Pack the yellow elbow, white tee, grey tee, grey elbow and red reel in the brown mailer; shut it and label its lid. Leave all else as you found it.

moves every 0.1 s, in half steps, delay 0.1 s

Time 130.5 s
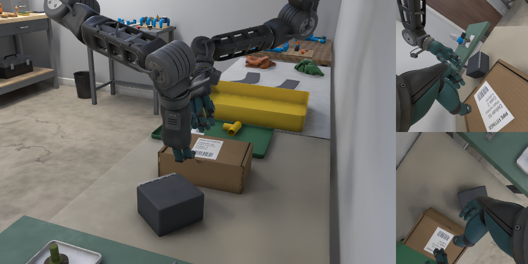C524 R500588437524557579484582445050t515515624i523580625m506579625r490540566e426521473 L512591472536589471533517593051t515487625i524420626m506421625r490460566e583531548

L519468529
L509486514
hold
hold
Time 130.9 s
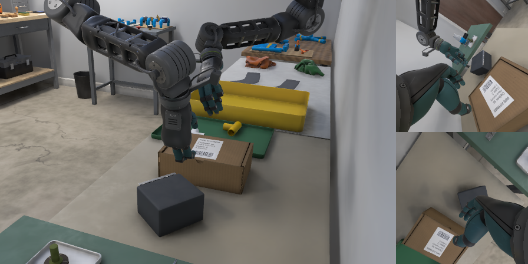C524 R500588437524557579484582445050t515514624i523580625m506579625r490540566e426521473 L516583479536588471533517593051t515486625i524420626m506421625r490460566e589528554

hold
hold
hold
hold
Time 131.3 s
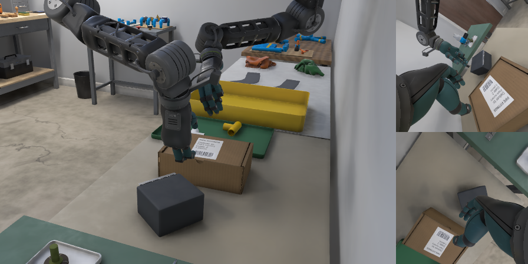C524 R500588437524557579484582445050t515515624i523580625m506579625r490540566e426521473 L516584479537588471533517593051t515486625i524420626m506421625r490460566e589529554

hold
hold
hold
hold
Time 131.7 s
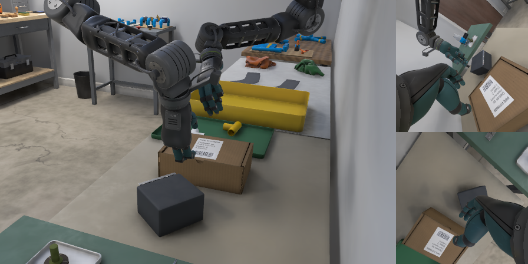C524 R500588437524557579484582445050t515514624i523580625m506579625r490540566e426521473 L516584479537588471533517593051t515486625i524420626m506421625r490460566e589529554

done
